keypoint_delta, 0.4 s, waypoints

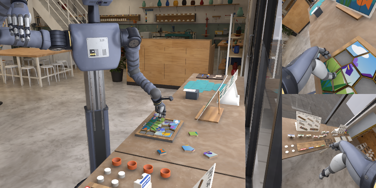R -446 57 958, 0 100 0, 35 0 -94, 96, tips 15 -12 123, 21 106 124, 4 106 125, -13 107 122, -28 104 102. L 135 657 1564, -2 100 -6, -37 -6 -93, 62, tips 15 -8 125, 24 -85 126, 6 -85 125, -10 -41 65, -21 -39 59. Camera 696, 0 29 96, 100 1 0

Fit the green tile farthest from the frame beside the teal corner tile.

R500500500 L495492487504506511507495519t500500500i500500500m500500500r500501500l500500501
